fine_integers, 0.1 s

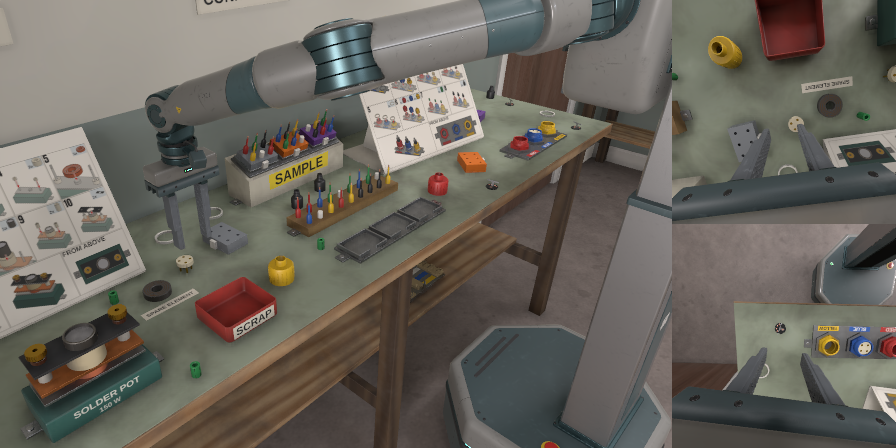R 339 -519 127, 0 0 -100, 12 99 0, 62. L 525 751 69, 0 0 -100, 0 100 0, 50. Base. Camera -319 1212 651, 60 -61 -52, -72 -70 0
33925,-51865,12666,-1872,-31342,-53,6211,52512,75143,6899,30,-31393,61,4963,0,0,0

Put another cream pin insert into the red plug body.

33919,-51888,12652,-1870,-31336,-72,6211,52174,77765,6798,24,-31409,-88,4963,7,10,-1
